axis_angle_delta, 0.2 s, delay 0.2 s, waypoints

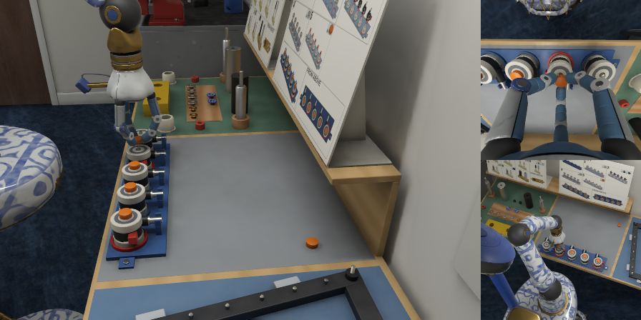R 380 99 88, 1 -1 -100, 50 87 0, 17, tips 0 -16 147, 15 9 146, -14 8 146. Base. Camera 490 -719 479, 12 86 -49, 99 -13 1

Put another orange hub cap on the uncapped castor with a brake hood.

position: 0.0 -0.3 -1.3; rotation: 0.34 0.30 0.89 0.9; gripper: 0.2; thumb: 0.0 0.4 -0.2; index: -0.5 -0.3 -0.3; middle: 0.5 -0.3 -0.2
